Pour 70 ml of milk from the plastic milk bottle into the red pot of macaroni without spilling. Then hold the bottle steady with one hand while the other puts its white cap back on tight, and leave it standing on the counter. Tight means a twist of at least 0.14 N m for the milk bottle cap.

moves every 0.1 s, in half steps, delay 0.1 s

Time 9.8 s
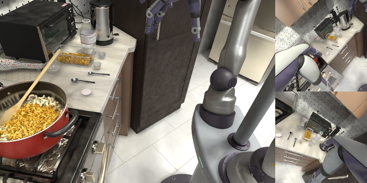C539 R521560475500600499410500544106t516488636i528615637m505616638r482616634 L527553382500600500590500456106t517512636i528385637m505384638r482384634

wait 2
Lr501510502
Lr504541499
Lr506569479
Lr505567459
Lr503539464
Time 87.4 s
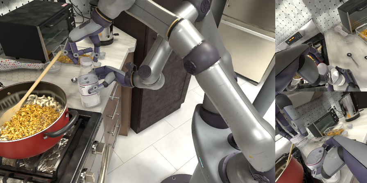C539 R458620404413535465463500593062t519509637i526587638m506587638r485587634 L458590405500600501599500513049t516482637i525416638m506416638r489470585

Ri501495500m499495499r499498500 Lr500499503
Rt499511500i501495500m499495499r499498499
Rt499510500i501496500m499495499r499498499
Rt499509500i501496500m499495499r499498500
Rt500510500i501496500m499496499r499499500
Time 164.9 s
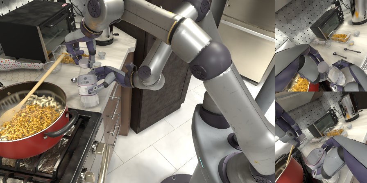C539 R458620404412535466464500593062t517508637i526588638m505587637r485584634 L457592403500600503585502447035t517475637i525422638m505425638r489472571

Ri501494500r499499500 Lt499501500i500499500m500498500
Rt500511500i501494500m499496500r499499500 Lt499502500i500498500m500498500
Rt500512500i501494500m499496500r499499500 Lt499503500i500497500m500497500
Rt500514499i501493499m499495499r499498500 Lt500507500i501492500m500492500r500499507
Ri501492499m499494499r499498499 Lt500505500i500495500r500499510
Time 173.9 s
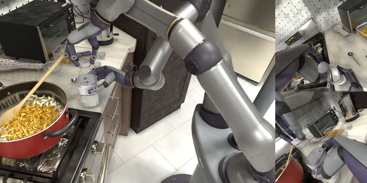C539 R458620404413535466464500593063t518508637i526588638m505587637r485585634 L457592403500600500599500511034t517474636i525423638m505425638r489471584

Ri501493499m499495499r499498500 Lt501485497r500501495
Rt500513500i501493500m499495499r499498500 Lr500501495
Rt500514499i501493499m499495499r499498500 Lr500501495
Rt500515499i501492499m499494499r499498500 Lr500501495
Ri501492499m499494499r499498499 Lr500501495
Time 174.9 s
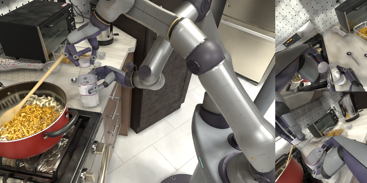C539 R458620404413535466464500593062t518508637i526588638m506587638r485584634 L457592403500600500600500502034t518474637i525423638m505425638r489473571

Rt499513499i501493499m499495499r499499500 L500500500500528500500
Rt499515499i501492499m499495499r499499500 L500500500502528500500
Ri501492499m499495499r499499500 L500500500502526500500t496484496m500506498
R500500500500500500500i501492499m499495499r499499500 L500500500500500500500
Ri501492499m499495499r499499500 Lt493484496i499509498
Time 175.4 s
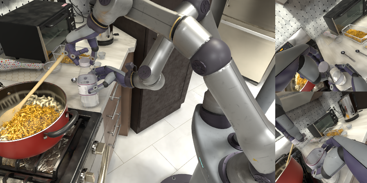C539 R458620404412535467465500594062t518509637i526588638m505587637r485584634 L457592403500600500599500485033t521474637i525422638m505427637r489472571

Ri501492500m499495499r499499500
Rt498514499i501492500m499495499r499498500
Ri501492500m499495499r499498500
Rt498513499i501493499m499495499r499499500 Lt493485496
Rt498512499i501493499m499495499r499499500
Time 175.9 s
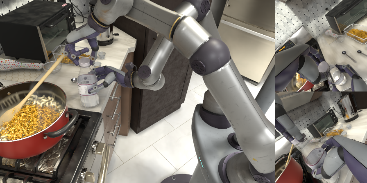C539 R458620404412535467465500594062t518509637i526588638m506587637r485584634 L457592403500600500599500487033t520474637i525422638m506427637r489472571

Ri501494499m499496499r499499500
Ri501494500r499499500
Rt498511500i501494500r499499500
Ri501494500r499499500
Ri501494500r499499500
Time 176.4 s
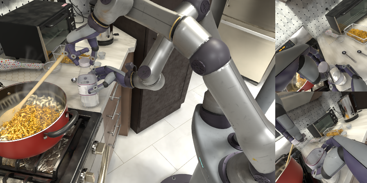C539 R458620404412535467465500594063t518508637i526588638m505587637r485584634 L457592403500600500599500487033t519474637i525422638m505426637r489472571

Rt498513499i501493499r499499500 Lt492485496
Rt498516499i501492499m499495499r499498500
Rt498517499i501491499r499498500
Ri501492499m499495499r499498500
Rt498516499i501492499m499495499r499498500
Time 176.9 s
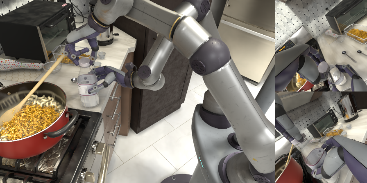C539 R458620404412535467465500594062t518509637i526588638m506587637r485584634 L457592403500600500599500487033t518474637i525422638m506426637r489472571

Rt497515499i501492499m499495499r499498500
Rt497514499i501493500m499495499r499498500
Ri501493500r499498500
Ri501493500r499498500
Rt497513499i501493499r499498500
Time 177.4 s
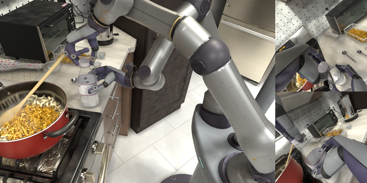C539 R458620404412535467465500594062t518509637i526588638m505586637r485583634 L457592403500600500599500487033t518474637i525422638m506426637r489472571

Ri501494499r499498499
Ri501494499m499496499r499498499
Ri501494500r499499500
Ri501494500r499500500
Ri501494500r499499500
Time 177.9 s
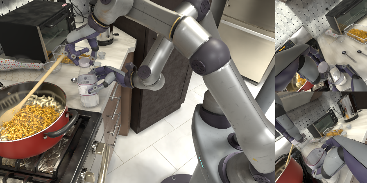C539 R458620404412535467465500594062t518509637i526588638m505586637r485584634 L457592403500600500599500487033t518474637i525422638m506426637r489472571

Ri501493499r499499500
Ri501493499r499499500
Ri501493499r499499500
Ri501493500r499499500
Ri501493500r499499500
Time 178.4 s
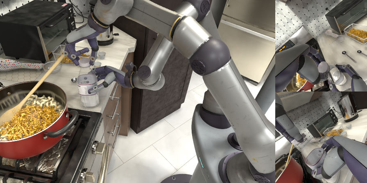C539 R458620404412535467465500594062t518508637i526588638m506587637r485584634 L457592403500600500599500487033t518474637i525422638m506426637r489472571

Ri501493500r499499500
Ri501493499r499499500
Ri501493499r499499500
Ri501493499r499499500
Ri501493500m499496500r499499500
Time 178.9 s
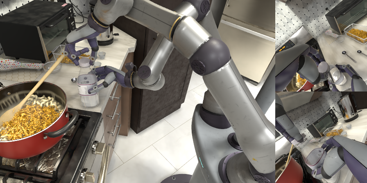C539 R458620404412535467465500594062t517508637i526588638m505587637r485584634 L457592403500600500599500487033t518474637i525422638m505426637r489472571

Ri501493500m499496500r499499500
Ri501493500r499499500
Ri501493499r499499500
Rt497512499i501494499r499499500
Ri501494499r499499500
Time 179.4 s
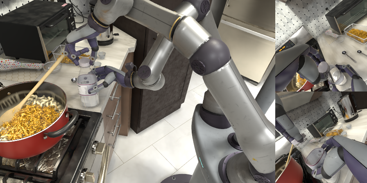C539 R458620404412535467465500594062t517509637i526588638m505587638r485584634 L457592403500600500599500487033t518474637i525422638m505426637r489472571

Ri501494500r499499500
Ri501494500r499499500
Rt497511499i501494500r499499500 Lt494486497i500509498m501505498
Ri501494499r499499500 Lt496493498i500504499m500503499
Ri501494499r499499500 Lt500500499i500499500m500499500
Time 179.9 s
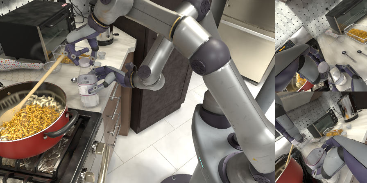C539 R458620404412535467465500594063t517508637i526588638m505587638r485584634 L457592403500600500599500487034t518475637i525422638m505426637r489472571

Ri501495500r499499500 Lt500501500
Rt498510500i501495500r499499500 Lt500501500i500498500m500498500
Ri501495500r499499500 Lt500501500i500498500m500498500
Rt499509500i501495500m499496499r499499500 Lt500502500i500496500m500496500
Rt499510500i501495500r499498500 Lt499505500i500496500m500492500r500499507
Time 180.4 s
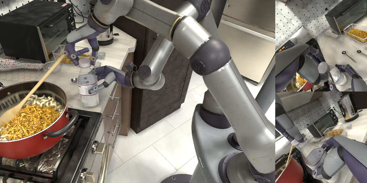C539 R458620404412535466464500593063t516508637i526588638m505587638r485585634 L457592403500600500599500486040t518478637i525419638m506423638r489472571

Rt499513500i501494500m499495499r499498499 Lt498505500i500498500r500499510
Rt499514500i501493500m499495499r499498499 Lt499502500i500499500m500496500r500499512
Rt499515499i501493499m499495499r499498500 Lt499500500r500498509
Ri500492499r499499500 Lr500498507
Rt500515499i500492499m499494499r499499500
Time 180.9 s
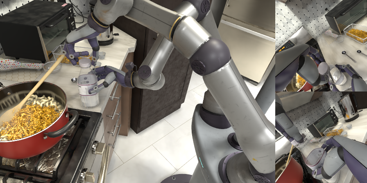C539 R458620404412535466464500593062t516508637i526588638m505587638r485585634 L457592403500600500599500486048t517481637i525416638m505416638r489470586

Ri501493499r499498500
Rt500513500i501494500m499495499r499498500 Lr500500501
Rt500511500i501495500m499496499r499499500
Rt500510500i501495500m499496499r499499500 L500498500500492500500
Ri501495499m499496499r499499500 L500496500500478500500
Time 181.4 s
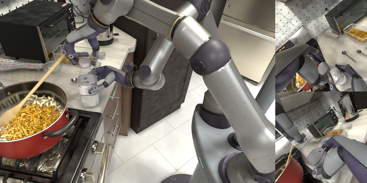C539 R458620404412535466464500593063t516508637i526588638m505587638r485585634 L457591403500600500599500488048t517481637i525416638m505416638r489470588

Rt500512500i501494499m499495499r499498500 L500496500500468500500
Rt500513500i501493500m499495499r499498500 L500498500500466500500
Rt501515500i500493500m499495499r499498500 L502498500500476500500
Rt501516499i500492499m499494499r499498499 L502500500500488500500
Rt500517499i500491499m499494499r499498499 L500500500
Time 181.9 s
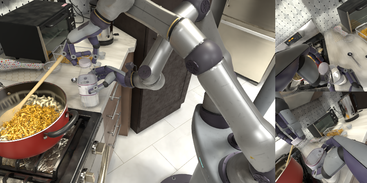C539 R458620404412535466464500593062t517509637i526588638m506587638r485585634 L457591403500600501599500512048t517481637i525416638m505416638r489470588

Ri500491499m499494499r499498500
Rt500516499i500492499m499494499r499499500
Rt501514499i500493499m499495499r499499500
Rt501513499i501493499r499498500
Ri501494500m499495499r499499500 Lt500496500i500504500m500504500
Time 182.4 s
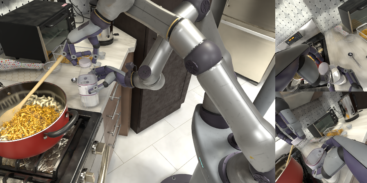C539 R458620404412535466464500593062t517509637i526588638m506587638r485585634 L457591403500600500599500512048t517481637i525416638m506416638r489470588

Rt501511500i501494500m499495499r499499500 Lt500495500m500505500
Ri501495500m499496499r499499500 Li500504500m500505500
Rt500510500i501495500m499496499r499499500 Lt500496500i500504500m500505500
Rt500511500i501494500m499496499r499499500 Li500504500m500505500
Rt500513499i500493499m499495499r499498500 Lt500501500i500501500m500505500
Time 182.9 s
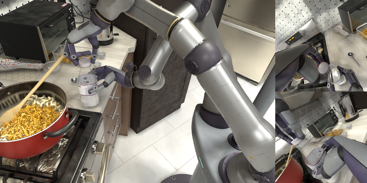C539 R458620404412535466464500593063t517508637i526588638m505587638r485585634 L457591403500600500599500512037t517477637i525422638m505424638r489470588

Rt500515499i500492499m499494499r499498500 Lt499500500m500501500
Ri500492499m499494499r499498500 Lt500495499i500501499r500500499
Ri500493499r499498500 Lt501490499i500503500m500502499r500501495
Rt501513499i501493499r499498500 Lt501494499i500502500m500501499
Rt501512500i501494500m499495499r499498500 Li500503500m500502499r500501495
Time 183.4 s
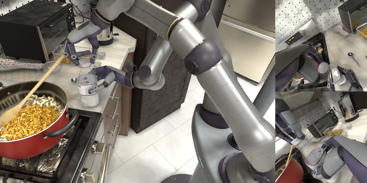C539 R458620404412535466464500593062t517509637i526588638m506587638r485584634 L457591403500600500599500512036t517475637i525422638m505424638r489470584

Rt501511500i501494500m499496499r499498500 Lt500495499m500503499r500501495
Rt500510500i501495500m499496499r499498499 Lt500493499i500504499r500501495
Ri501495499m499496499r499498499 Lr500501495
Rt500512500i501494499m499495499r499498500 Lt501492499i500505499m500504499r500501495
Rt500513499i500493499r499499500 Lr500501495
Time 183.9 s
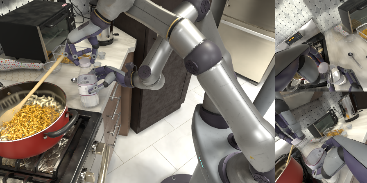C539 R458620404412535466464500593063t517508637i526588638m505587638r485584634 L457591403500600500599500512035t516476637i525423638m506425638r489472576

Rt500515499i500492499r499499500 Lr500500495
Ri500492499r499498500 L500500500500502500500r500500496
Rt500514500i500493500m499494499r499498500 L500500500500512500500t501491498
Rt500513500i501493500m499495499r499498500 L500500500500522500500
Rt500511500i501494500m499495499r499498500 L500500500500526500500
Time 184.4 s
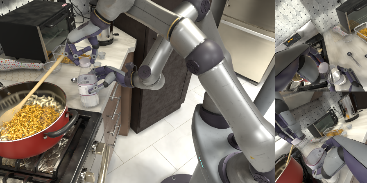C539 R458620404412535466464500593062t517509637i526588638m505587638r485584634 L457591403500600500600500503035t518475637i525422638m506425638r489472571

Ri501494500m499495499r499498500 L498500500500528500500t499491498i500505499m500504499
Rt500513499i500493499r499498500 L500500500500528500500t498490498i500506499
Rt500514499i500492499m499494499r499498500 L500500502500528500500t497490498
Ri500492499m499494499r499498499 L500500502500520500500
R500500500500500500500i500492499r499498499 L500500498500492500500
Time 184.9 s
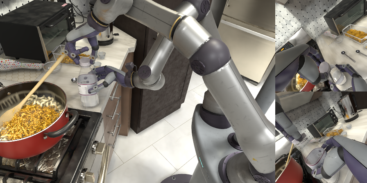C539 R458620404412535467465500594062t518509637i526588638m506587638r485584634 L457591403500600499598500480034t519475636i525422638m506427637r489472571

hold
Rt499514499i500492499r499499500
hold
hold
Rt499512500i501494500m499495499r499499500 Lt496490498
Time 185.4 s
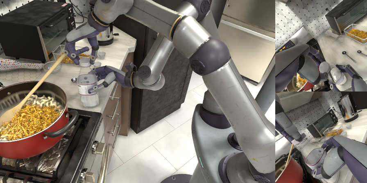C539 R458620404412535467465500594062t518509637i526588638m506587638r485584634 L457591403500600500599500487034t518475636i525422638m505427637r489472571

Rt499511500i501495500m499496499r499499500
Ri501494500m499496499r499499500
Ri501494500m499496499r499499500
Rt499515499i501492499m499495498r499499500
Rt499516499i500491499m499494499r499499500
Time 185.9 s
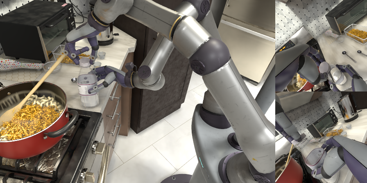C539 R458620404412535467465500594062t518508637i526588638m505587638r485584634 L457591403500600500599500487034t517475636i525422638m506427638r489472571

Rt499517499i500491499m499494499r499499500
Ri500491499m499494499r499499500
Ri501492499m499494499r499499500
Rt499515499i501492499m499495499r499499500
Ri501493499m499495499r499499500
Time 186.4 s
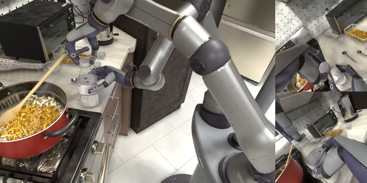C539 R458620404412535467465500594062t518509637i526587638m506586638r485584634 L457591403500600500599500487034t517475636i525422638m506427638r489472571

Rt498514499i501493500m499495499r499499500
R500500500t498513499i501493500m499495499r499499500
Ri501493500m499495499r499499500
Rt498512499i501494499r499499500
Ri501494499m499496499r499499500
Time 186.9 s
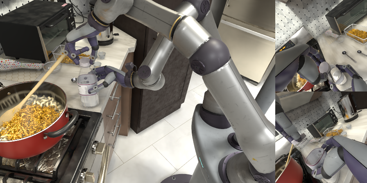C539 R458620404412535467465500594062t517508637i526588638m505586638r485584634 L457591403500600500599500487034t517475636i525422638m506427638r489472571

Rt499511499i501495499m499496499r499499500
Rt499511500i501495500m499496499r499499500
Ri501495500m499496499r499499500
Ri501495500m499496499r499499500
Rt499513499i501494499m499495499r499499500
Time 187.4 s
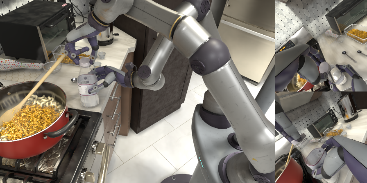C539 R458620404412535467465500594063t517508637i526588638m506587638r485584634 L457591403500600500599500487034t517475636i525422638m506427638r489472571

Rt499515499i501492499r499499500
Rt499516499i500491499m499494499r499499500 Lt496491499i500507499
Ri500492500m499494499r499499500
Rt498515499i501492500r499499500
Rt498514500i501493500m499495499r499499500
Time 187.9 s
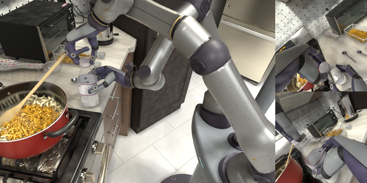C539 R458620404412535467465500594062t517508637i526588638m505586638r485584634 L457591403500600500599500487034t517475637i525422638m506427638r489472571

Rt499513499i501494499r499499500
Rt499512499i501494499m499496499r499499500
Ri501494499m499496499r499499500
Ri501494500m499496499r499499500
Rt499511500i501495500m499496499r499499500
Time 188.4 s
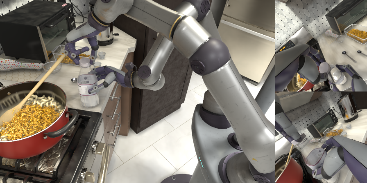C539 R458620404412535467465500594062t517508637i526588638m505587637r485584634 L457591403500600500599500487034t517475637i525423638m505427638r489472571

Ri501495500m499496499r499499500
Ri501495500m499496499r499499500
Rt499513499i501494499r499499500
Rt499515499i501492499m499495499r499499500
Rt499516499i501492499m499494499r499499500
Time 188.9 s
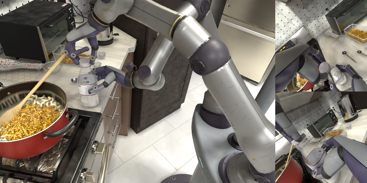C539 R458620404412535467465500594063t517508637i526588638m505587637r485584634 L457591403500600500599500487034t517475637i525422638m506427638r489472571

Rt499515499i501492499r499499500
Ri501493500m499495499r499499500
Rt499513500i501494500m499495499r499499500
Rt499512500i501494500m499496499r499499500 Lt498495499i500503500m500501500
Ri501494499m499496499r499499500 Lt500501500i500501500m500501500
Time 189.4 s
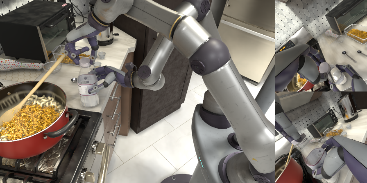C539 R458620404412535467465500594062t517508637i526588638m506587637r485584634 L457591403500600500599500487034t517475637i525422638m506426638r489472571

Ri501494499r499499500 Li500499500m500499500
Rt499515499i501493499m499495499r499499500 Lt500502500i500498500m500498500
Rt499516499i501492500m499494499r499498500 Lt499502500i500498500m500497500
Rt499517499i501491500m499494499r499498500 Lt500503500i500497500m500497500
Rt499516499i501492500m499494499r499498500 Lt500504500i500497500m500493500r500500507
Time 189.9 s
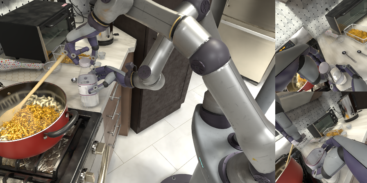C539 R458620404412535467465500594062t517509637i526588638m506587638r485584634 L457591403500600500599500486041t517478637i525419638m506423638r489472571

Rt500515499i501492499m499494499r499498500 Lt500502500r500499510
Rt500514499i501493499m499495499r499498500 Lr500499512
Rt500513499i501494499m499495499r499498500 Lr500498510
Rt500512500i501495500m499496499r499498500 Lt500499500r500498507
Rt500511500i501495500m499496499r499498500
